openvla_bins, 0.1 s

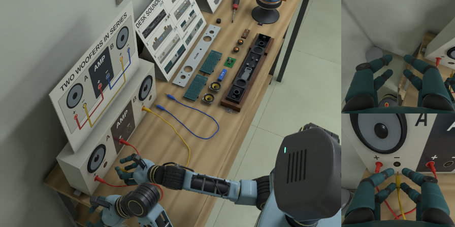R -164 191 1320, -79 -4 61, 44 -73 52, 14, tips 19 -15 131, 19 15 131, -19 12 131, -19 -11 131. L -215 305 1100, -66 40 64, 8 -81 58, 22, tips 19 19 131, 19 -20 131, -19 -19 131, -19 19 131. Base. Camera 1266, -1 -58 -81

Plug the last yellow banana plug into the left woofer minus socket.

127 128 128 128 128 128 33 128 128 128 128 128 128 128 128 128 128 128 128 128 128 128 128 128 128 50 128 128 128 128 128 128 128 128 128 128 128 128 128 128 128
